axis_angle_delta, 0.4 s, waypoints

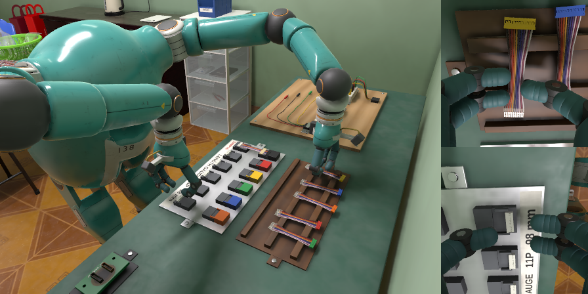R 350 -72 29, 1 -1 -100, -100 -8 -1, 29, tips 0 -24 130, 12 22 131, -12 22 131. L 599 203 20, 1 -1 -100, -1 -100 1, 9, tips 0 14 130, 12 -11 131, -12 -12 131. Base. Camera 804 -480 532, -52 67 -54, 81 59 -4

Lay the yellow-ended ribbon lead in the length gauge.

right position: -0.7 -0.1 1.0; rotation: 0.00 0.00 -1.00 19.0; gripper: 7.3; thumb: 0.0 -2.2 1.5; index: 0.0 2.4 1.6; middle: 0.0 2.4 1.6
left position: -4.6 -2.3 0.8; rotation: 0.10 0.16 0.98 1.3; gripper: 0.0; thumb: 0.0 -0.4 -0.2; index: 0.0 0.3 -0.1; middle: 0.0 0.3 -0.1
base: 0.0 0.0 0.0
